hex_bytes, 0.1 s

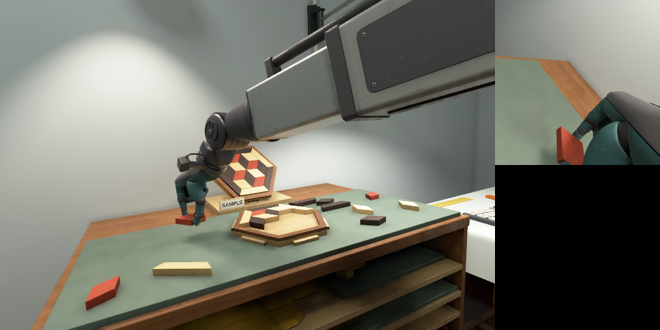R -143 179 559, -10 99 10, -69 -14 71, 12, tips 15 22 122, 16 66 123, 7 32 72, -8 28 65, -17 31 57. Base. Camera 1077, -1 13 99, 100 6 0

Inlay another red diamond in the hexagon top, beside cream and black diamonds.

7317407E87F9829718FFF80080080080080080080080C7EF80180B7EE800800800800800800
